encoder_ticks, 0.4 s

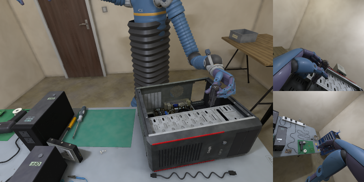R joints 106 19 -83 75 -109 84 -124, 871 11 627, 0 0 -100, 100 0 0, 116, tips 15 -27 139, 23 111 142, 6 111 142, -11 112 137. L joints -8 25 48 102 21 -32 81, 522 900 239, 97 6 -25, 4 -100 -8, 28, tips 16 -22 146, 24 -66 142, 7 -65 142, -9 -36 58. Torso joints 469. Camera 1057 1095 598, -50 -67 -55, -76 64 -9
3254,2261,1098,2896,807,3008,632,116,15,-27,139,23,111,142,6,111,142,-11,112,137,1954,2337,2595,3209,2288,1681,2971,28,16,-22,146,24,-66,142,7,-65,142,-9,-36,58,469

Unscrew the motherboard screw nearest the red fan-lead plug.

3254,2260,1098,2895,807,3008,632,116,15,-27,139,23,111,142,6,111,142,-11,111,137,2008,2287,2611,3220,2199,1654,2979,13,15,-43,145,22,-53,138,6,-53,137,-9,-36,58,469
